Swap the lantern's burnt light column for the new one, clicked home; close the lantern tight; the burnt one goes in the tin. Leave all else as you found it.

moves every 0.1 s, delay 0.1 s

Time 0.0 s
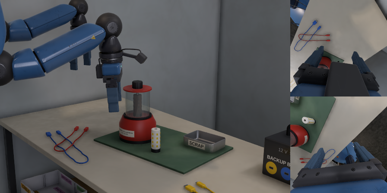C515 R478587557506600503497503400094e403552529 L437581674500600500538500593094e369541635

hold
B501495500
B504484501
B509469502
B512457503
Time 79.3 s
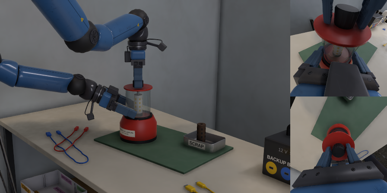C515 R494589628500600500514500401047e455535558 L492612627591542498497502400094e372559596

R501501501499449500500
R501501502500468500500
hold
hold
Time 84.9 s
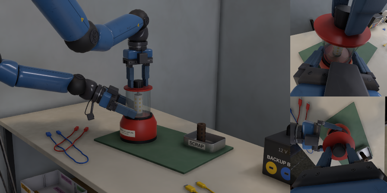C515 R494589628500600500589500545047e455535558 L493612627591542498497502400094e372559596

R501501501499446500500
R501501501499445500500
R501501502500445500500
R501501502500446500500
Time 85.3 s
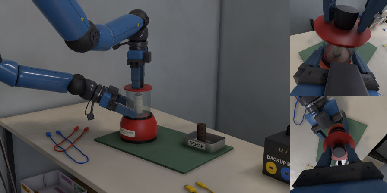C515 R494589628500600500516500599047e455535559 L493612627591542498497502400094e372559596

R501501501500446500500
R502501501500446500500
R502502501499446500500
R501501501499446500500
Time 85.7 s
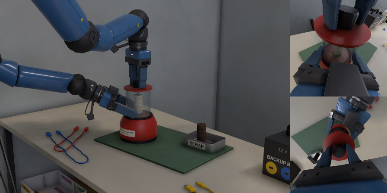C515 R494589628500600500438500578047e455535558 L493612627591542498497502400094e372559596

R501501501500445500500
R501501501500446500500
R501501501499446500500
R501501502499446500500
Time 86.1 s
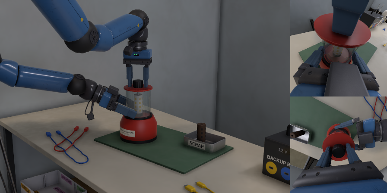C515 R494589628500600500400500507047e455535558 L493612627591542498497502400094e372559596

R502501502500446500500
R502501501500445501500
R501501500500445500500
R501501501500446500500
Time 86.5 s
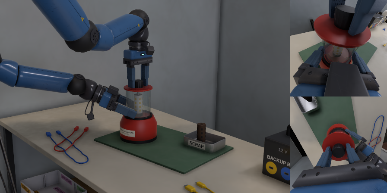C515 R494589628500600500428500430047e455535559 L493612627591542498497502400094e372559596

R501502501499446500500
R502501502500446500500
R501501501500446500500
R501501501500445500500
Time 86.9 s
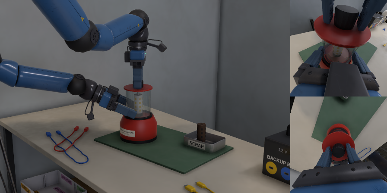C515 R494589628500600500503500400047e455535559 L493612627591542498497502400094e372559596

R501501501500445500500
R501501501500450500500
R501501501500469500500
hold
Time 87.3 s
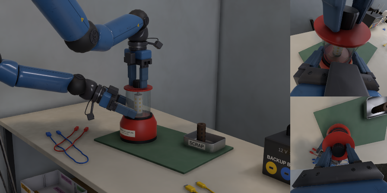C515 R494589628500600500572500430047e455535558 L493612627591542498497502400094e372559596

hold
R502501501500500500460
R502501501500500500460
R501501501499500500460
hold
